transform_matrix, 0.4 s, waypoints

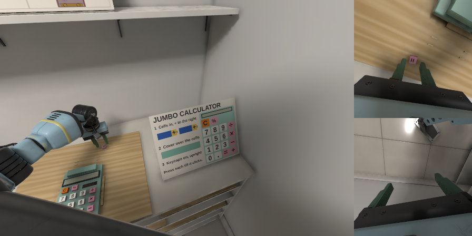R 40 -338 445, 1 0 -100, 62 79 0, 110. L 500 509 843, 1 0 -100, -63 78 -1, 36. Base. Head 12 41. Camera 111 18 1439, 74 16 -66, 21 -98 0
right matrix: -0.785 0.619 0.006 0.040 0.619 0.785 0.001 -0.338 -0.004 0.005 -1.000 0.445; gripper: 0.110
left matrix: -0.779 -0.627 0.011 0.500 -0.627 0.779 -0.005 0.509 -0.005 -0.010 -1.000 0.843; gripper: 0.036
base: 0.000 0.000 0.000
head: 0.210 0.715

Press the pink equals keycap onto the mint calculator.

left matrix: -0.779 -0.627 0.011 0.498 -0.627 0.779 -0.004 0.506 -0.006 -0.010 -1.000 0.839
